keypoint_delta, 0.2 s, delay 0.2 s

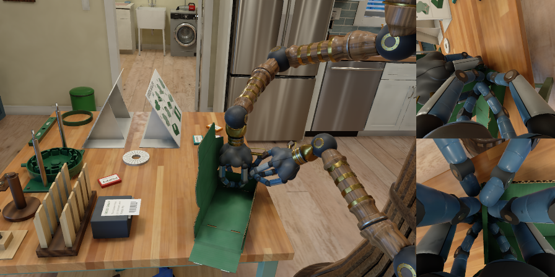R 145 720 971, 8 100 -2, -88 6 -48, 10, tips 0 -17 169, 14 3 169, 4 13 168, -11 -6 167. L 215 668 955, -67 68 30, 70 43 57, 19, tips 0 17 179, 17 0 179, -1 -22 181, 2 -10 168. Base. Camera 748, 2 48 88, 100 -5 0

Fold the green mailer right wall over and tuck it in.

R501513500491501496509500506t500506497i485497490m496488493r511506494 L497516501490492493510506510i500500500m501506497r435524521 B500500500
